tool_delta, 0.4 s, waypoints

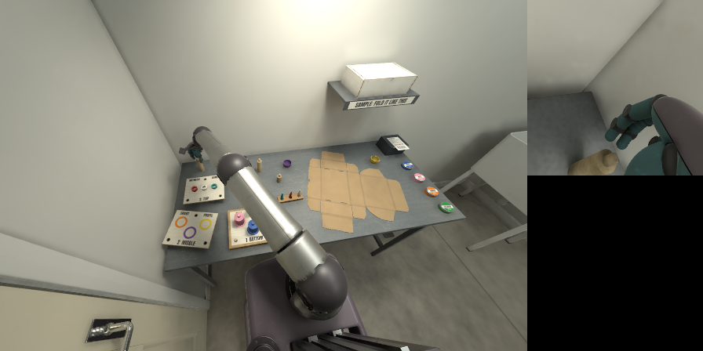R -358 690 679, 0 100 0, -77 0 64, 39, tips 15 20 125, 24 74 125, 6 74 126, -10 41 65, -21 39 60. Base. Camera 786, 0 78 63, 100 0 0

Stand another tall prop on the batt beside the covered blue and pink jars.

R500501521500500500501t500500500i500501500m500500500r500500499l500500500 B500500500
